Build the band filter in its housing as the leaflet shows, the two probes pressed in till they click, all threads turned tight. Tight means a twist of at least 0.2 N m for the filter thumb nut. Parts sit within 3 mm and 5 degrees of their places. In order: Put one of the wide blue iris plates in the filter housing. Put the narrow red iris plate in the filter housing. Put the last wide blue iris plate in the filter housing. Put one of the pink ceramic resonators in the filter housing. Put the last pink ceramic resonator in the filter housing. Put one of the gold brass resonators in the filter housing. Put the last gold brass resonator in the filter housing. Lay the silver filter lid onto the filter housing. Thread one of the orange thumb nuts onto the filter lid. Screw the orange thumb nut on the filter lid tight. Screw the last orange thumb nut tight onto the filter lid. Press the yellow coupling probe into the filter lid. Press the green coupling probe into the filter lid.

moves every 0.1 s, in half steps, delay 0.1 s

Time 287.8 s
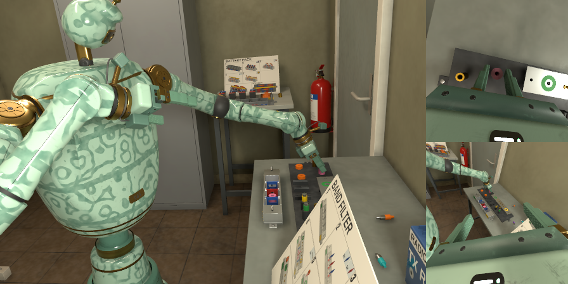C519 R476546441571536561571457443110e393571372 L590647560548588494484502401024e499584591

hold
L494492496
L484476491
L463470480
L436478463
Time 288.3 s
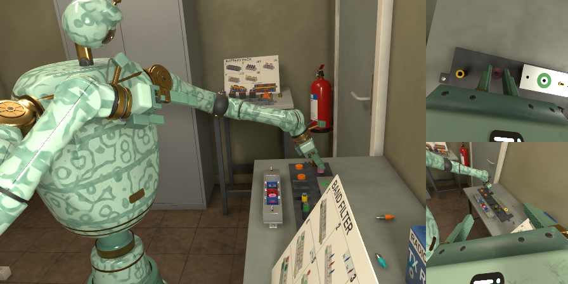C519 R476546441571536561571457443110e393571372 L588644559548587494485502401024e498582593

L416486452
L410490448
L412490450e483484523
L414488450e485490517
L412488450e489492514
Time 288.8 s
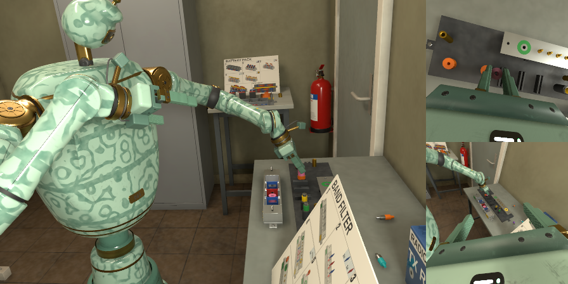C519 R476546441571536561571457443110e393571372 L566640546549587495485502401024e493576602

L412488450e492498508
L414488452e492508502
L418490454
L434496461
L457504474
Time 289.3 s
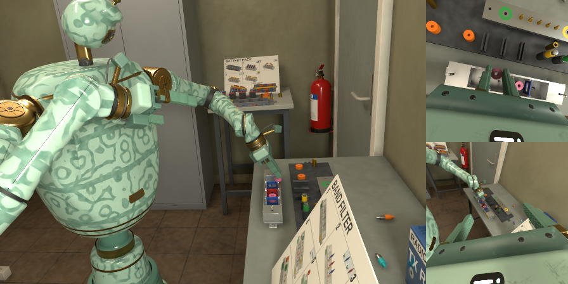C519 R476546441571536561571457443110e393571372 L543637534549587494485502401024e490576603

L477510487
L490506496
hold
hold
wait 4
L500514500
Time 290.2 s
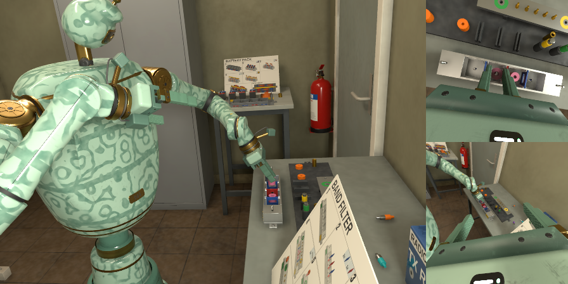C519 R476546441571536561571457443110e393571372 L539638531549587494485502401024e489580602

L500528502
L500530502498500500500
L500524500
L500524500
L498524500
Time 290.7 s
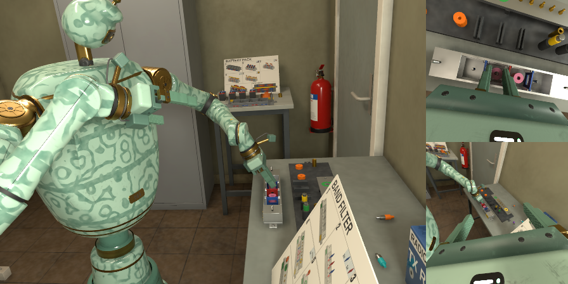C519 R476546441571536561571457443110e393571372 L539644531549587494485501401024e488583601

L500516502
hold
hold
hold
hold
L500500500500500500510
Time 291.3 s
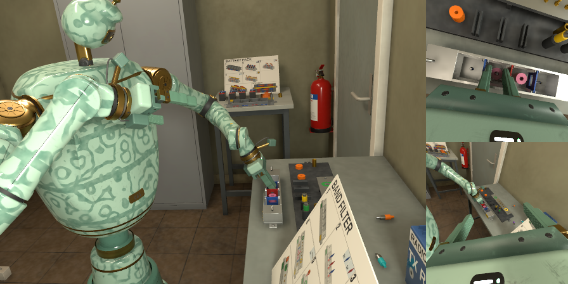C519 R476546441571536561571457443110e393571372 L539647531549587494485501401024e487584601

L500500500500500500505
hold
hold
L500486502
L500462502
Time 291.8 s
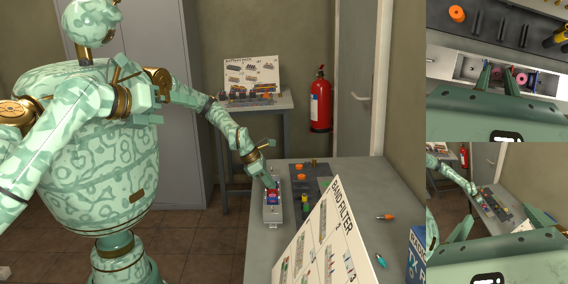C519 R476546441571536561571457443110e393571372 L539647531549587494485501401029e487585601

L515454517500494498500e507472512
L544466544500486492500
L565482567500478490500
L574492578499476488500
L576498578499474486500
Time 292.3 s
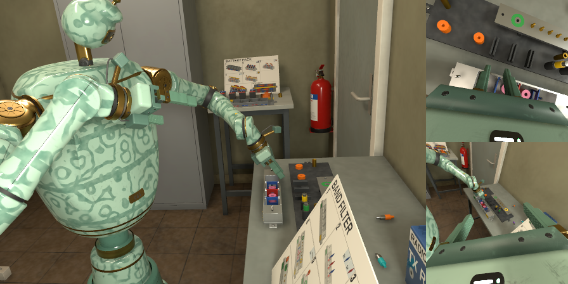C519 R476546441571536561571457443110e393571372 L550639542554584500497502400029e489576605

L576500580501474488500
L574500580503474488500
L576500582503474486500e498516494
L574500580503474488500
L572500579505474488500
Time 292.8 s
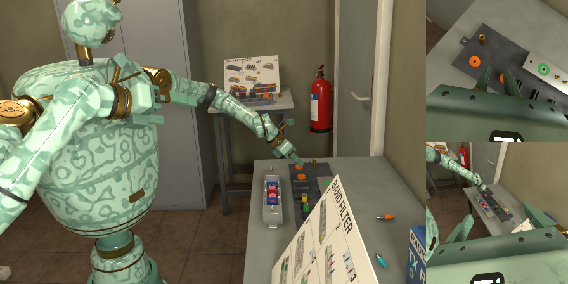C519 R476546441571536561571457443110e393571372 L571640564562577515521502402029e489573605

L563500567504478490500
L546502550504484492500
L527500529502490494500
L510500510
hold
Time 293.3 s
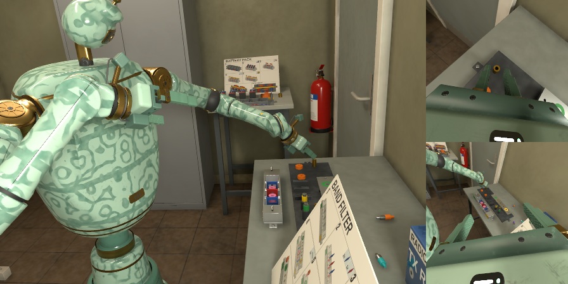C519 R476546441571536561571457443110e393571372 L584640577564572526536502407029e491579601

hold
hold
hold
L508510502500500500503
L516520507
L520522507
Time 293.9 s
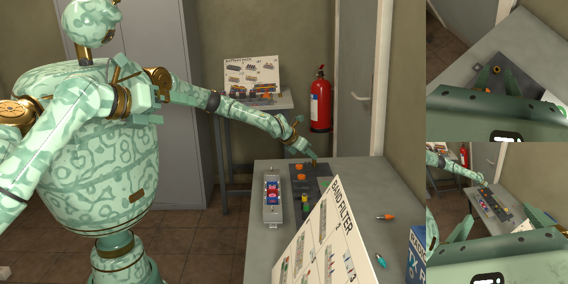C519 R476546441571536561571457443110e393571372 L585642578564572526536502407032e491580601

L516518505
L508512504
hold
L500500500502498500500
hold
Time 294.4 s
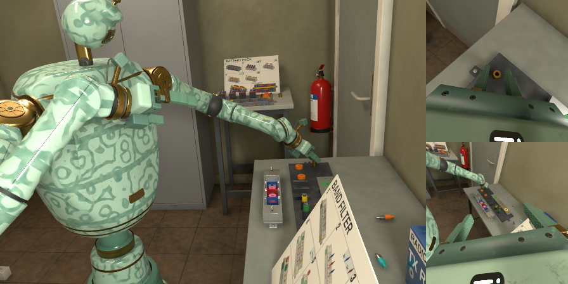C519 R476546441571536561571457443110e393571372 L588645579564572527536502407032e492583597

L500498500500500500500
hold
L498498500
hold
L500500500500500500479
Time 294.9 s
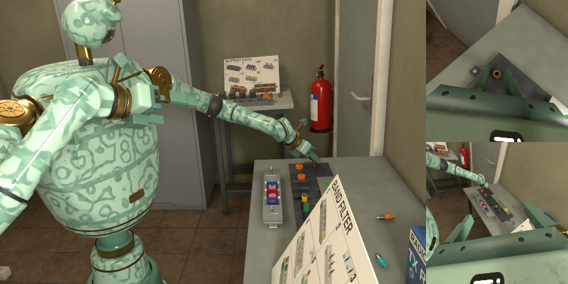C519 R476546441571536561571457443110e393571372 L588645579564572527536503407032e492583597

hold
hold
hold
L498496498
L490484494500502500500
L479470485500506500500
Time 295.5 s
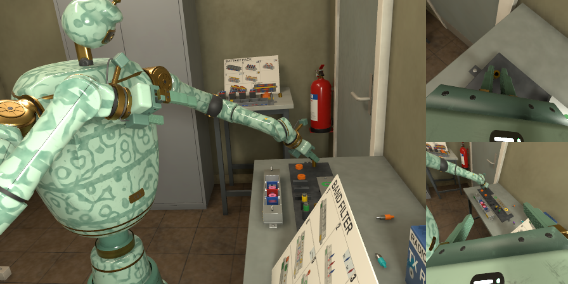C519 R476546441571536561571457443110e393571372 L587644578564572527536503407015e492582598

L454474466500516500500
L432482449500522500500
L423486442498524500500e480454537
L421488442498526502500
L421488440500526502500
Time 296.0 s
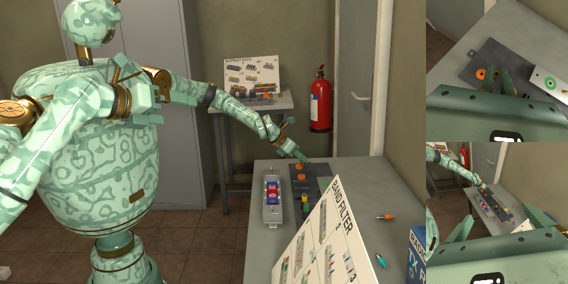C519 R476546441571536561571457444110e393571372 L572639567568572515520502402015e489573606

L423488440500526500500
L423488442500526500500
L423488444500526502500
L425488444500526502500e506468502
L432488449500522500500e484508509
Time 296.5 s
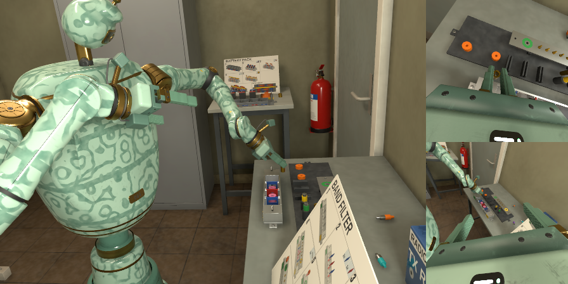C519 R476546441571536561571457443110e393571372 L551635552569572499496502400015e490558610

L450496464500516498500
L471506479500510498500
L488508489
L496504498498502502500
hold
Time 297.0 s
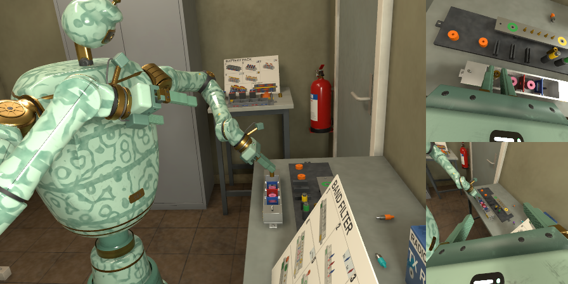C519 R476546441571536561571457443110e393571372 L542635545569572491485502401015e486562611

L500498500500500500500
L500498500
hold
hold
hold
L500514502
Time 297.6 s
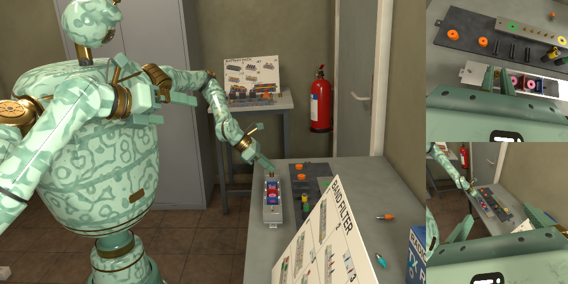C519 R476546441571536561571457443110e393571372 L542635545569572491485502401015e487561611

L500528504
L502530502500500498500
L500526502
L498526500
L500526500
